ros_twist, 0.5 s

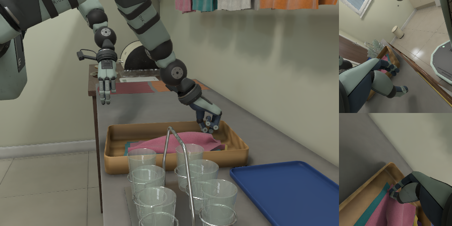R 594 -129 26, 1 -1 -100, 98 -18 1, 0, tips 10 36 103, 14 42 105, 5 38 53, -8 36 47. L 344 86 94, 1 -1 -100, 10 99 -1, 40, tips 13 -13 104, 20 -66 106, 5 -66 105, -8 -34 56. Base. Camera 245 -889 342, 29 91 -29, 95 -30 0

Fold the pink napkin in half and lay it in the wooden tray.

right_twist: {linear: {x: 0.001, y: 0.016, z: 0.036}, angular: {x: 0.00, y: 0.00, z: 0.02}}
right_gripper: {position: 0.000}
right_thumb: {thumb_x: 0.000, thumb_y: 0.000, thumb_z: 0.000}
right_index: {index_x: 0.000, index_y: 0.000, index_z: 0.000}
right_middle: {middle_x: 0.000, middle_y: 0.000, middle_z: 0.000}
right_ring: {ring_x: 0.000, ring_y: 0.000, ring_z: 0.000}
left_twist: {linear: {x: 0.000, y: 0.000, z: 0.000}, angular: {x: 0.00, y: 0.00, z: 0.00}}
left_gripper: {position: 0.040}
left_thumb: {thumb_x: 0.000, thumb_y: 0.000, thumb_z: 0.000}
left_index: {index_x: 0.000, index_y: 0.000, index_z: 0.000}
left_middle: {middle_x: 0.000, middle_y: 0.000, middle_z: 0.000}
left_ring: {ring_x: 0.000, ring_y: 0.000, ring_z: 0.000}
cmd_vel: {linear: {x: 0.000, y: 0.000}, angular: {z: 0.000}}
